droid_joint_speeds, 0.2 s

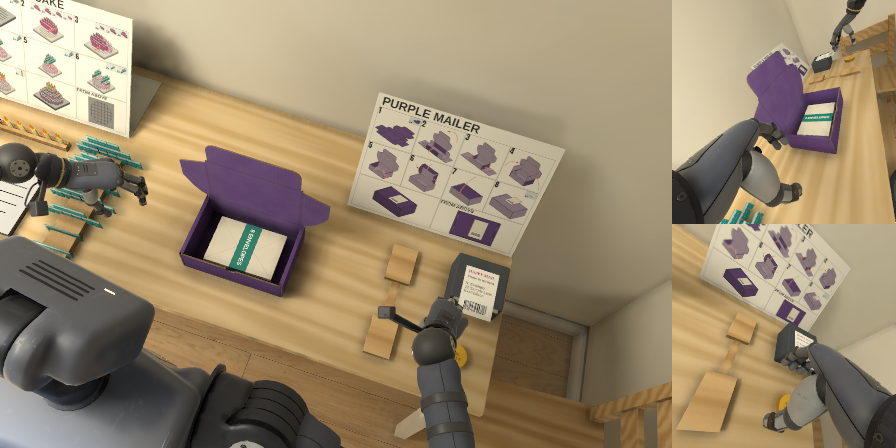R joints -41 69 22 121 39 -53 49, 406 -448 118, 0 1 -100, 97 -26 0, 76, tips 15 1 125, 22 92 126, 4 93 125, -12 93 122, -27 92 108. L joints 102 79 -128 121 -67 21 150, 421 227 176, 0 -27 -96, -64 74 -21, 60, tips 15 -9 124, 23 -84 125, 6 -84 125, -10 -40 66, -21 -39 60. Torso joints 784. Base. Camera -7 -277 1265, 44 6 -89, 31 -95 9

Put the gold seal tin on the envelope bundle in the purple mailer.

[-0.11, -0.25, 0.09, -0.69, 0.05, 0.47, -0.33, 0.21, 0.000, 0.000, 0.000, 0.000, 0.000, 0.000, 0.000, 0.000, 0.000, 0.000, 0.000, 0.000, 0.000, 0.000, 0.000, -0.03, -0.02, 0.01, -0.04, 0.06, -0.01, -0.06, 0.37, 0.000, 0.000, 0.000, 0.000, 0.000, 0.000, 0.000, 0.000, 0.000, 0.000, 0.000, 0.000, 0.000, 0.000, 0.000, 0.002, 0.000, 0.000, 0.00]
